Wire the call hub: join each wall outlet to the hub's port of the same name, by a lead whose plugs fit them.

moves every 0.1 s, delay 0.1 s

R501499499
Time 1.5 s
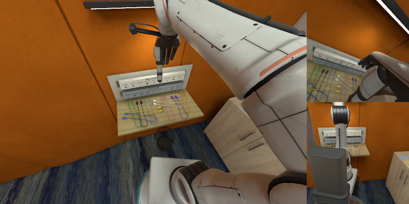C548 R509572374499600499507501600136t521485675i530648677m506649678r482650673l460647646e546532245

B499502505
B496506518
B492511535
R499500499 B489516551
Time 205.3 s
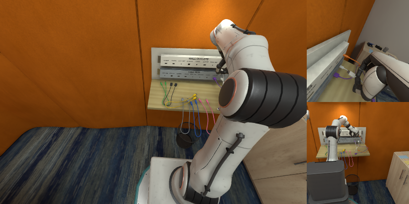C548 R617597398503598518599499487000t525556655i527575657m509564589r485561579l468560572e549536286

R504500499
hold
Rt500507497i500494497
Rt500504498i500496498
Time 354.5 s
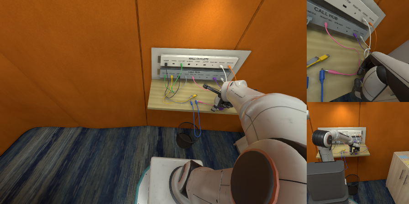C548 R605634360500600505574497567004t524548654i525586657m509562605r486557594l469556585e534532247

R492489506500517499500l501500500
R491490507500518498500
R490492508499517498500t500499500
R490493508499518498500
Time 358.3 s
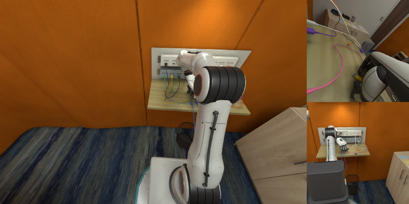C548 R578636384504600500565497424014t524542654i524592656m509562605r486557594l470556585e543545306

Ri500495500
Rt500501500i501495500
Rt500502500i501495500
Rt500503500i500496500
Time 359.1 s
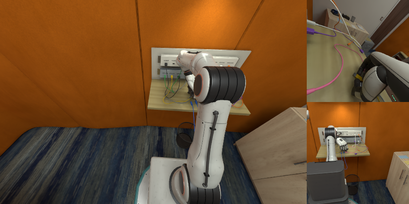C548 R578636384504600500565497424003t524548654i526582656m509562605r486557594l470556585e543545306

Rt501504498i501496498m500500497r500501497l500500497
Rt501507497i501493496m500500495r500500496l501500496
Ri501493497r500500496
Rt501508497i501493497m500500495r500500496l501501496
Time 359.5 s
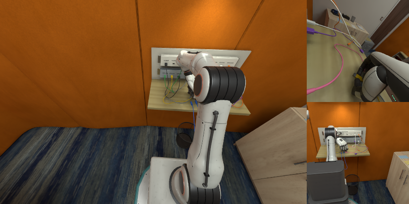C548 R578636384504600500565497424002t525549653i526581655m509562602r486557591l470556582e543545306

Rm500500496r500500496
Rt501508498m500500496r500501496l500501497
Rm500500496r499501496l500501497
Rm500500496r499501496l500501497
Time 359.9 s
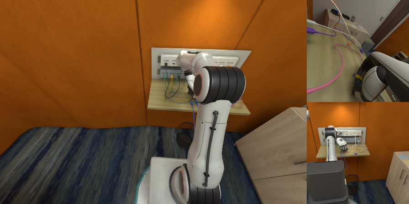C548 R578637384504600500565497424001t525549653i526580655m509562596r486557586l470557578e543545306

Ri501493497m500500496r500501496l500501497
Rm500501496r500501497l500501497
R501498498
R504493498m500502498r499502498
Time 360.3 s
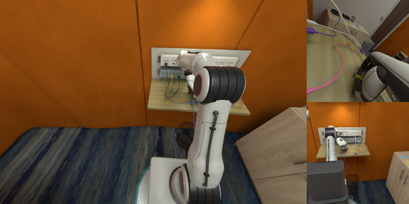C548 R578637384504600500565497424001t524549653i526581655m509562591r486559581l469559574e543545306

R510491499
R517494499
R520499500
R518501500
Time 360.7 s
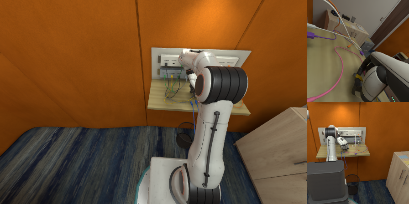C548 R582634384504600500565497424002t524550654i526581656m509564589r486560580l469559573e545545306

R513503499
R509506498
R504505499
hold
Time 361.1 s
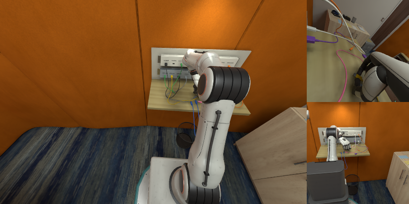C548 R588636384504600500565497424002t524550654i526581656m509564589r486560580l469559573e547545307

hold
R500500499
Rt501504498i501496498
Rt500501500i500499500
Rt500499500i500501500
Rt500498500i500502500
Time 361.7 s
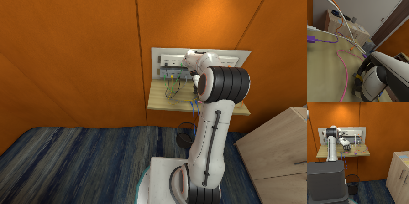C548 R588636384504600500565497424002t524549654i526581656m509564589r486560580l469559573e547546307

Rt500498500i500502500
Rt500497500i499503500
Rt500493500i499508500m500499505r500498503l501498503
Rt500493501i498509501m500499508r500498509l500499505
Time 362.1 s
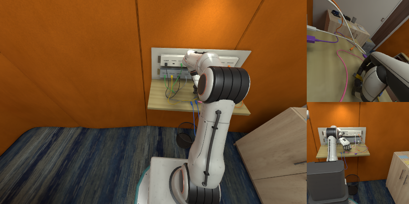C548 R588636384504600500565497424006t524547653i526583656m509564589r486560580l469559573e547546307

Rt500493502i499508501m500499508r500498508l500499504
Ri499505501m500500508r500499504l501498507
Rm500499507r500500503
Rm500499506r500500503l501499505
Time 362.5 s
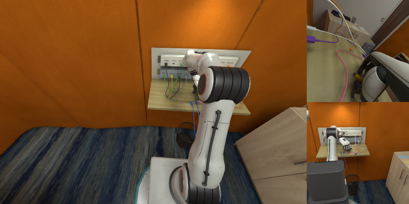C548 R588636384504600500565497424015t524541654i524592656m509563598r486557588l469557578e547545307

R500498499t501501501r500500505l501500503
R500493499t501505499i501497499m499500500r500500502l500500501
R497489496t501509498i501493498m500500496r500501497l501501497
R492489492t500510497i501491497m500500495r500500496
